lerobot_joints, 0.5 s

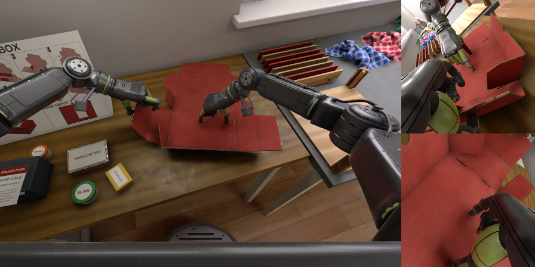R joints 63 24 -81 64 100 -55 -60, 527 -48 816, 1 0 -100, 5 100 0, 56, tips 14 -2 124, 14 95 125, 6 44 73, -9 40 64, -21 40 58. L joints 63 48 -76 77 125 -60 -78, 503 180 896, 2 -24 -97, -6 97 -24, 30, tips 16 -16 107, 16 -78 108, 6 -44 75, -10 -41 66, -21 -39 60. Torso joints 452. Base. Head 0 57. Camera 91 1 1408, 54 0 -84, 0 -100 0
{"right_j1.pos": 63.3, "right_j2.pos": 23.5, "right_j3.pos": -80.7, "right_j4.pos": 64.5, "right_j5.pos": 100.4, "right_j6.pos": -54.7, "right_j7.pos": -59.6, "right_grip.pos": 59, "right_thumb_x.pos": 14.4, "right_thumb_y.pos": -2.3, "right_thumb_z.pos": 124.4, "right_index_x.pos": 14.1, "right_index_y.pos": 94.5, "right_index_z.pos": 125.2, "right_middle_x.pos": 6.5, "right_middle_y.pos": 43.7, "right_middle_z.pos": 72.6, "right_ring_x.pos": -9.5, "right_ring_y.pos": 40.0, "right_ring_z.pos": 64.3, "right_little_x.pos": -21.3, "right_little_y.pos": 39.6, "right_little_z.pos": 58.0, "left_j1.pos": 63.4, "left_j2.pos": 48.4, "left_j3.pos": -75.5, "left_j4.pos": 76.6, "left_j5.pos": 124.7, "left_j6.pos": -60.1, "left_j7.pos": -77.8, "left_grip.pos": 31, "left_thumb_x.pos": 15.7, "left_thumb_y.pos": -15.7, "left_thumb_z.pos": 106.9, "left_index_x.pos": 16.0, "left_index_y.pos": -78.2, "left_index_z.pos": 107.6, "left_middle_x.pos": 6.2, "left_middle_y.pos": -43.5, "left_middle_z.pos": 74.5, "left_ring_x.pos": -9.8, "left_ring_y.pos": -40.5, "left_ring_z.pos": 66.2, "left_little_x.pos": -21.4, "left_little_y.pos": -39.5, "left_little_z.pos": 59.7, "t1.pos": 452.4, "forward.pos": 0.0, "left.pos": 0.0, "turn_left.pos": 0.0, "pan.pos": -0.1, "tilt.pos": 57.2}

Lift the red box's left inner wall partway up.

{"right_j1.pos": 62.9, "right_j2.pos": 22.5, "right_j3.pos": -81.9, "right_j4.pos": 63.1, "right_j5.pos": 99.3, "right_j6.pos": -54.8, "right_j7.pos": -59.2, "right_grip.pos": 57, "right_thumb_x.pos": 15.2, "right_thumb_y.pos": -0.1, "right_thumb_z.pos": 124.4, "right_index_x.pos": 15.3, "right_index_y.pos": 94.9, "right_index_z.pos": 125.5, "right_middle_x.pos": 6.5, "right_middle_y.pos": 43.7, "right_middle_z.pos": 72.7, "right_ring_x.pos": -9.5, "right_ring_y.pos": 39.9, "right_ring_z.pos": 64.3, "right_little_x.pos": -21.1, "right_little_y.pos": 39.7, "right_little_z.pos": 58.1, "left_j1.pos": 68.9, "left_j2.pos": 41.2, "left_j3.pos": -79.0, "left_j4.pos": 84.5, "left_j5.pos": 117.8, "left_j6.pos": -52.6, "left_j7.pos": -61.2, "left_grip.pos": 31, "left_thumb_x.pos": 16.7, "left_thumb_y.pos": -16.7, "left_thumb_z.pos": 106.9, "left_index_x.pos": 16.0, "left_index_y.pos": -77.6, "left_index_z.pos": 107.9, "left_middle_x.pos": 6.2, "left_middle_y.pos": -43.5, "left_middle_z.pos": 74.6, "left_ring_x.pos": -9.9, "left_ring_y.pos": -40.9, "left_ring_z.pos": 66.3, "left_little_x.pos": -21.0, "left_little_y.pos": -39.7, "left_little_z.pos": 59.8, "t1.pos": 452.6, "forward.pos": 0.0, "left.pos": -0.1, "turn_left.pos": 0.0, "pan.pos": -0.1, "tilt.pos": 57.2}
